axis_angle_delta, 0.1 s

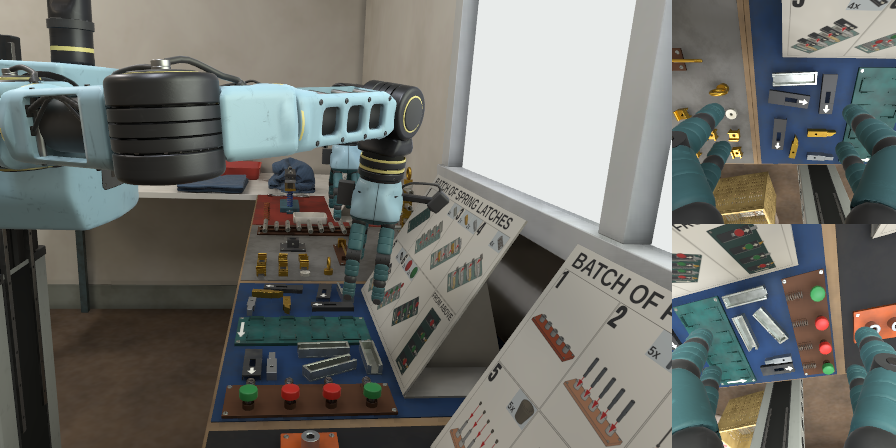R 495 -197 184, -5 11 -99, -23 -97 -9, 112, tips 19 -66 131, 19 66 131, -19 66 131, -19 -66 131. L 506 197 189, 0 0 -100, 0 -100 0, 96, tips 19 56 131, 19 -56 131, -19 -56 131, -19 56 131. Base. Camera 371 -888 419, 11 97 -24, 99 -10 4

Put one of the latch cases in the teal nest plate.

right position: 1.2 0.3 0.3; rotation: -0.39 -0.24 0.89 14.0; thumb: 0.0 0.0 0.0; index: 0.0 0.0 0.0; middle: 0.0 0.0 0.0; ring: 0.0 0.0 0.0
left position: 0.0 0.0 0.0; gripper: 9.5; thumb: 0.0 0.0 0.0; index: 0.0 0.0 0.0; middle: 0.0 0.0 0.0; ring: 0.0 0.1 -0.1
base: 0.0 0.0 0.0
